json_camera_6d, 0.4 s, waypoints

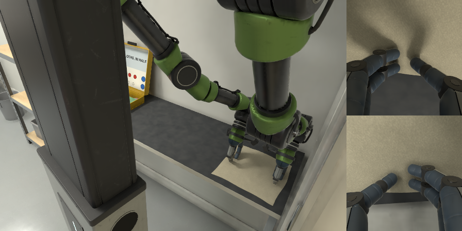R 409 245 923, -1 84 55, 59 -44 68, 14, tips 0 -18 145, 12 13 147, -12 13 146. L 258 179 1018, -1 84 54, -59 43 -68, 14, tips 0 17 146, 12 -15 147, -12 -13 147. Base. Camera 718, 2 -84 -54
{"right": {"position": [0.409, 0.245, 0.923], "rotation": [-0.809, -0.332, 0.485, 0.587, -0.436, 0.682], "gripper": 0.014, "thumb": [0.000, -0.018, 0.145], "index": [0.012, 0.013, 0.147], "middle": [-0.012, 0.013, 0.146]}, "left": {"position": [0.258, 0.179, 1.018], "rotation": [0.806, 0.332, -0.490, -0.591, 0.432, -0.681], "gripper": 0.014, "thumb": [0.000, 0.017, 0.146], "index": [0.012, -0.015, 0.147], "middle": [-0.012, -0.013, 0.147]}, "base": [0.000, 0.000, 0.000]}

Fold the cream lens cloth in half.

{"right": {"position": [0.409, 0.247, 0.925], "rotation": [-0.809, -0.333, 0.484, 0.587, -0.438, 0.681], "gripper": 0.008, "thumb": [0.000, -0.019, 0.145], "index": [0.012, 0.007, 0.147], "middle": [-0.012, 0.006, 0.146]}, "left": {"position": [0.257, 0.182, 1.020], "rotation": [0.806, 0.334, -0.488, -0.591, 0.433, -0.680], "gripper": 0.010, "thumb": [0.000, 0.019, 0.146], "index": [0.012, -0.013, 0.146], "middle": [-0.012, -0.005, 0.147]}, "base": [0.000, 0.000, 0.000]}
